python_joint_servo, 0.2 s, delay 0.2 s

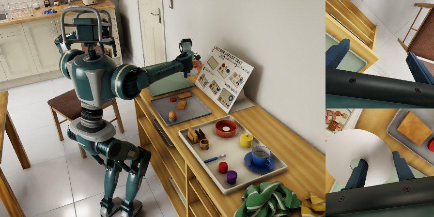R joints 97 31 -99 67 -82 88 110, 582 -214 121, 1 0 -100, -96 -27 -1, 48. L joints 103 66 -84 105 100 -106 41, 420 332 215, 0 0 -100, -1 100 0, 110. Torso joints 379. Base. Camera -845 -1164 976, 65 53 -55, 60 -80 -6
right.servo_j([1.700, 0.540, -1.724, 1.166, -1.435, 1.528, 1.915])
right.gripper.move(0.048)
left.servo_j([1.791, 1.157, -1.458, 1.836, 1.748, -1.847, 0.720])
left.gripper.move(0.110)
torso.move(0.379)
base.move(0.000, 0.000, 0.000)

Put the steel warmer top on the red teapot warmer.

right.servo_j([1.702, 0.540, -1.724, 1.169, -1.436, 1.528, 1.918])
right.gripper.move(0.039)
left.servo_j([1.791, 1.160, -1.458, 1.838, 1.748, -1.846, 0.719])
base.move(-0.036, -0.062, -0.209)
